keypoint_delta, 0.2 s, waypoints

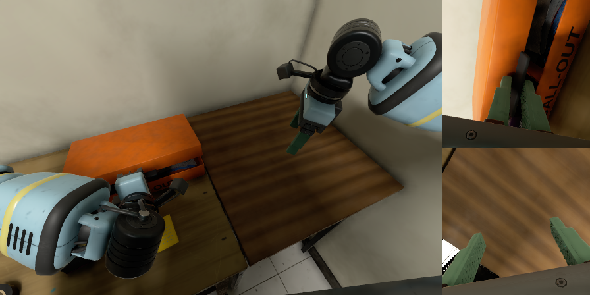R 174 336 334, -16 98 5, 30 0 95, 80. L -194 406 257, -34 48 81, 19 88 -45, 14. Base. Head -6 49. Camera 1305, 0 75 66, 100 0 0

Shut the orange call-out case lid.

R500500500 L502513497497491504499498499 B500500500
